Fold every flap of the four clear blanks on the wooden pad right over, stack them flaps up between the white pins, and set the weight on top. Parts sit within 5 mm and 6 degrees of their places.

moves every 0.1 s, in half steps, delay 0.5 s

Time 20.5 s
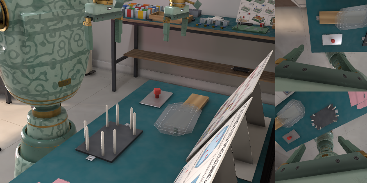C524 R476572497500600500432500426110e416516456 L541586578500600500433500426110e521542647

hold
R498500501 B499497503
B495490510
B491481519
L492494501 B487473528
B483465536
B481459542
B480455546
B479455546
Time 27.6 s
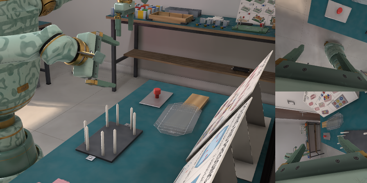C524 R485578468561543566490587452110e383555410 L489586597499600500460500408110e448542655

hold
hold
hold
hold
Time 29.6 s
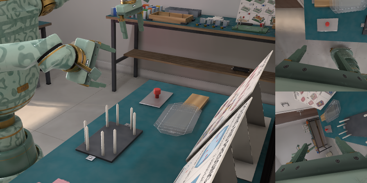C524 R481581469554542573474591467085e382558410 L500584578519598503435514425089e458534643

R502510498500500500494 L519510429495536484494
R500508500 L517512433495534482500
R500508500500500500494 L517512433493534482495
R502508500 L517512435493534480500
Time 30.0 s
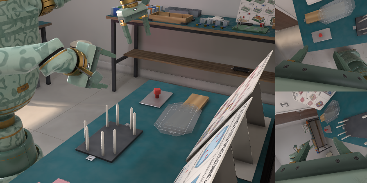C524 R482583469554542573474591467073e382559410 L505584563530595496421523443078e465533634

R502508498500500500494 L517514435495532480493
R502510498 L517518437495532478500
R502510498500500500494 L517520439495532478494
R502508500 L517522443495530476500
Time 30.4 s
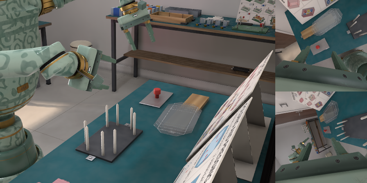C524 R482585469554542573474591467061e383560410 L510587548539591485412532464067e470534627

R502508500500500500493 L517524443495530474493
R502508500 L515528443495528472500
R502510500500500500494 L513532445497526472493
R502510498 L512538447499524470500
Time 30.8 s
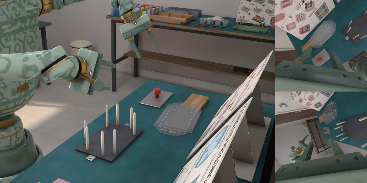C524 R483588468554542573474591467049e383561411 L514591534546584472411544485054e473539620

R502508498500500498494 L508542450499522468492
R502508498 L500548448501522468500e507544468
R502508500500500500494 L492554446500520466492e506548460
R500508500 L479560441500518466500e502564456
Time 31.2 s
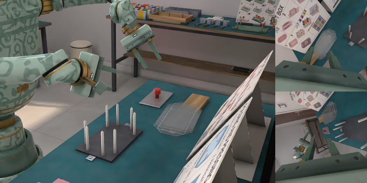C524 R483590468554542573474591467036e384563411 L517597521554574459420559502040e476546615

R500508500 L469562441501516468500e498570454
R500504500 L476538463499510480500
R500500500 L489512488500504492500
hold
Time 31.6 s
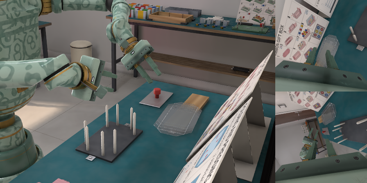C524 R484592468554542573475591467024e384564411 L519606510561561450437576515024e478555608

hold
Re498508500
Re498526504
Re496540508
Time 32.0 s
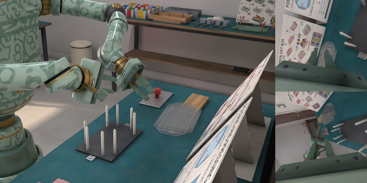C524 R484594467554542573475591467024e384565412 L514616500566550444453586521024e478567599

Re496546510
Re499550514
Re501552518
Re501552522
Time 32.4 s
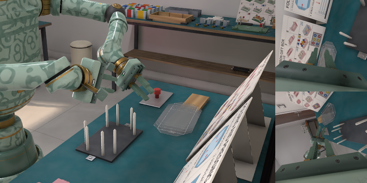C524 R484593467554542573475591467024e384566412 L514617500566550444453586521024e478567599

Re503552524
Re505552528
Re508554534
Re510548534
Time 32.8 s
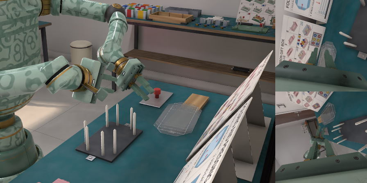C524 R484593467554542573475591467024e384575414 L514617500566550444453586521024e478567599

hold
R500500500
hold
hold
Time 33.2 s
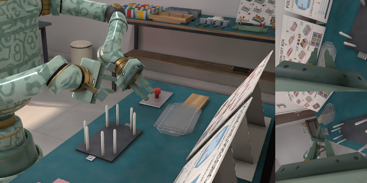C524 R484593467554542573475591467024e385586419 L514617500566550444453586521024e478567599

hold
R506468500496508502500 L502528496498500500500
R514438499492514504500 L504556490498500502500
R516426497492516506500 L504568490496502502500
R514432495492514506500 L504562490496502502500
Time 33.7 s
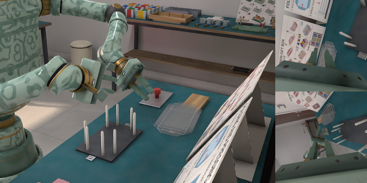C524 R485593467554542573475591467024e386593423 L514617500566550444453586521024e478567599

R508456498 L500538494
R502482500 L498512498
R500498502500502500500
hold
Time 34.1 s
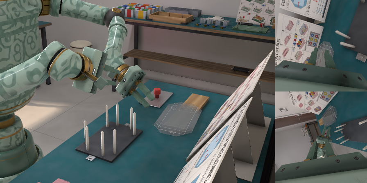C524 R487585467558546568471589465024e388588422 L515624498566550443453586520024e477571598

hold
hold
hold
hold
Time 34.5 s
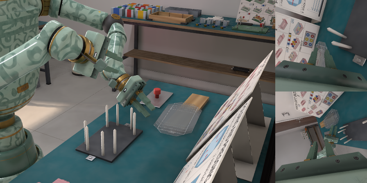C524 R488578466560549563467587465024e391581420 L515631497565549442452586519024e476577596

R498498500 L498496502
hold
L500498500
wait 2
L500524500
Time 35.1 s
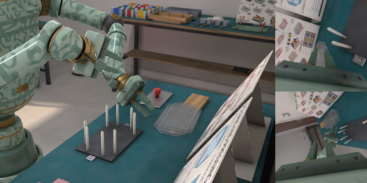C524 R488578467560549563466587465024e391581420 L515631497565549442452586519024e476577596

L502548498e491522486
L504552498
L508538496
L514526495
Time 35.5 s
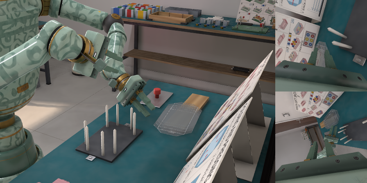C524 R488578467560549563466587465024e391581420 L515631497565549442452586519024e476577596

L518512493
L518504493
L516502495
hold
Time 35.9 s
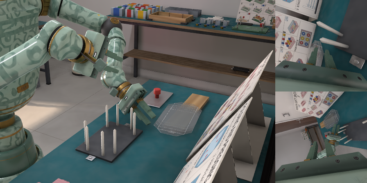C524 R488578467560549563466587465024e391581420 L516640497565549442452586519024e475580594

hold
L500498500
L500498500
hold
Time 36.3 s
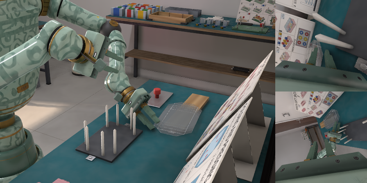C524 R488578467560549563466587465024e391581420 L520643495565549442452586519024e474582591

L498494500498500494500
L498488502495500488500
L498486502493500486500
L500488500496500490500
L500494500498500494500
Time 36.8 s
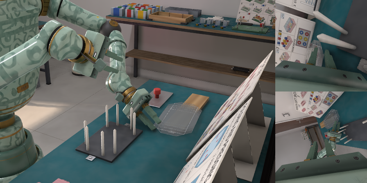C524 R488578467560549563466587465024e391581420 L521643495565549442452586519024e474582590

hold
hold
L500498500500500500476
hold
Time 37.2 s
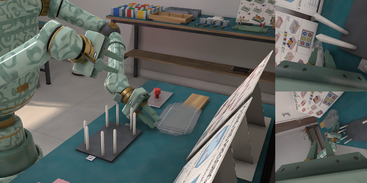C524 R488578467560549563466587465024e391581420 L520641495568543441459590517024e473585591

hold
hold
L498498500500500498500
L498490502495500488500
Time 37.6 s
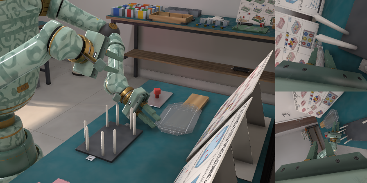C524 R488578467560549563466587465024e391581420 L521640495569541440460590516022e472586592

L498480502491500478500
L500472502489498472500e490522506
L500462500487498471500
L498450500489500474500
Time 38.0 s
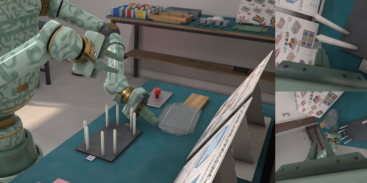C524 R488578467560549563466587465024e391581420 L521640495569541440460590516000e472585592

L496436502491502478500
L484426503493504486500
L470420503498508496500e515464531
L464418506500512500500e518454535
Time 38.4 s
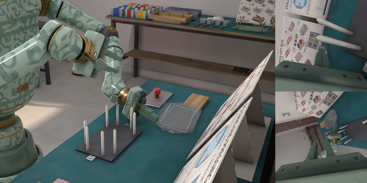C524 R488578467560549563466587465024e391581420 L521636495575525438476596510000e471589593

L458418504500514498500e516454533
L450424500498516498500e513460529
L440432497500518500500
L428444491500522500500
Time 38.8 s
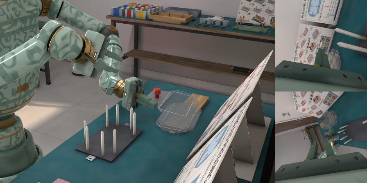C524 R488578467560549563466587465024e391581420 L518622495576512436488599505000e471589597

L419454486498526498500
L413462484498530498500
L415470484500528498500e504478508
L446482491500518498500
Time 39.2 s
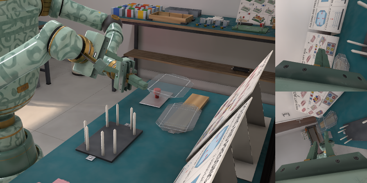C524 R488578467560549563466587465024e391581420 L508605496568512428489599506000e474579604

L482494497500508500500
hold
L500500500
hold
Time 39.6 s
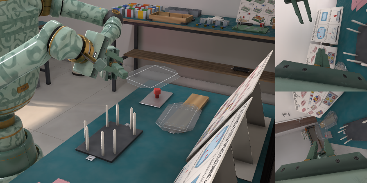C524 R488578467560549563466587465024e391581420 L491595493553511416491599507000e475574608

hold
hold
L498500498
hold
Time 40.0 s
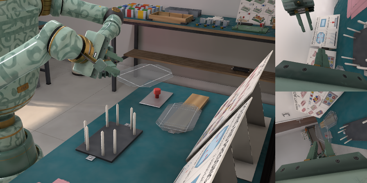C524 R488578467560549563466587465024e391581420 L487594492548511413492599508000e476572608

L498498500
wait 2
R502516506512498493500
R505532512523498485500e483564525
R507540512527500483500
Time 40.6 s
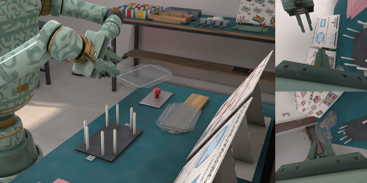C524 R488578467560549563466587465024e391581420 L486594492548511413492599508000e476572608

R506538510527500483500
R505536512527500483500
R507538512527500483500
R509538514527500481500
R513536517527500483500
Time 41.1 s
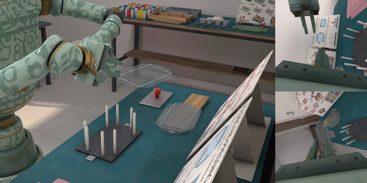C524 R489582468563537568473593474024e389588422 L486594492548511413492599508000e476572608

R526524533520502489500
R540512550510502494500
R549504560502500498500
R549500558
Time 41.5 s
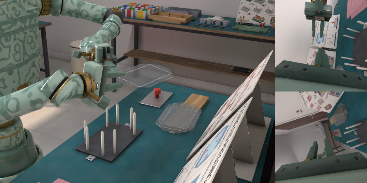C524 R491591470566514574485599494024e385602431 L486594492548511413492599508000e476572608

R530498535
R509498512
hold
R498498498500500500476
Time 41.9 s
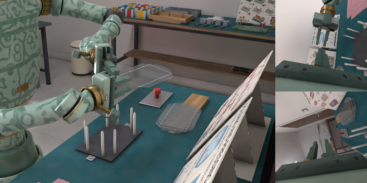C524 R497595479567500575493600506024e389609442 L486594492548511413492599508000e476572608

hold
hold
hold
hold
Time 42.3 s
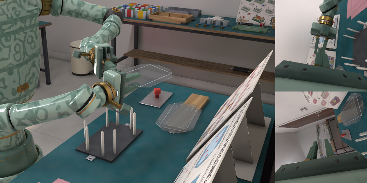C524 R503595485567501575493600506024e395608447 L486594492548511413492599508000e476572608

hold
L500498500500500500520
hold
hold
